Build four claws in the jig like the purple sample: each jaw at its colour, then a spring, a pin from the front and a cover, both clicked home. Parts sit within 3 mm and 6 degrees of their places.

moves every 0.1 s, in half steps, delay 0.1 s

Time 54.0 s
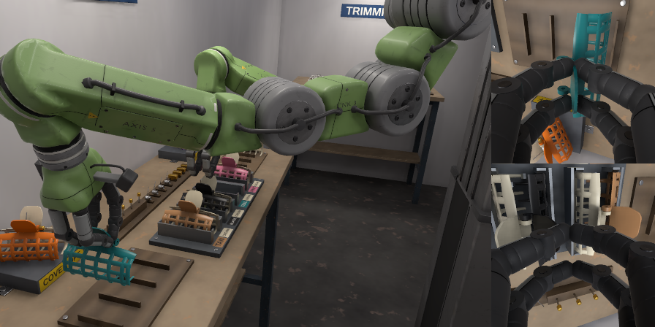C521 R477592470492594467478466409000t518492644i518505642m482505643r482493643e557553500 L447581382508594533475534409000t519507646i518494646m482494646r482507646e513535388

R526498607r500496501 L534476596
R527498609502502499500 L536492604
R527498609 L536498604
R524498607 L535500602
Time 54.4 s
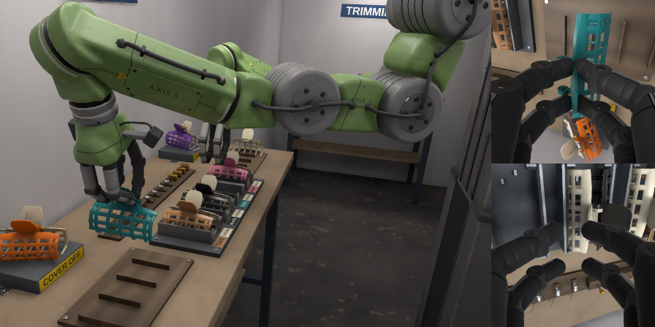C521 R482591492492594467477466409014t518485647i518515647m482515647r482485646e562554508 L453574399508594532475533409000t519507646i518494646m482494646r482507646e521533397

R524500607 L535500602
R526500607 L535500602
R526500607 L535498602
R526498607500502500500e502476537 L536498604
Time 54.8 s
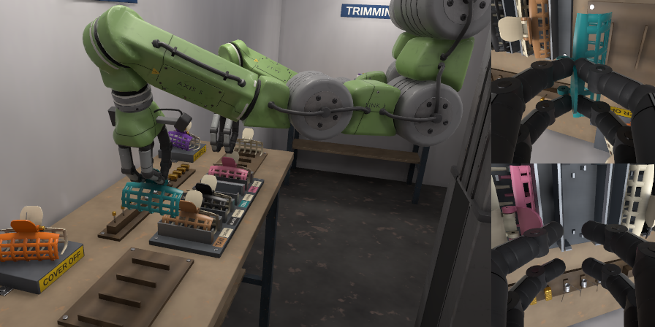C521 R488591515492594467477466409014t518485647i518515647m482515647r482485646e565553516 L460574421508594532475533409000t519507646i518494646m482494646r482507646e529537407

R524496607 L536498604
R526498607 L537498600
R526500607 L537500600
R524498606 L535498600
